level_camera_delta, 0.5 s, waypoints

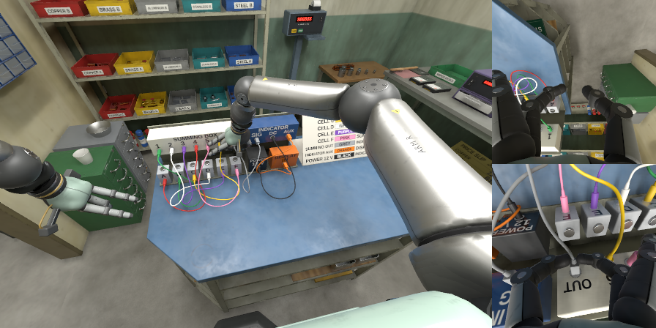R -47 532 588, -17 94 31, -98 -11 -19, 8, tips 0 -14 130, 23 99 132, 0 11 131, -23 98 133. L -416 481 283, 0 98 21, -100 1 -1, 24, tips 0 22 144, 23 -101 131, 0 -20 147, -23 -102 129. Base. Camera 1517, 0 72 69, 100 0 0

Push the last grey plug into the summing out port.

R499499508500495500492t500507496i500490508m500487492r500491507 L501500500500500500499t500501500i500498499m500500500r500500500 B500500500
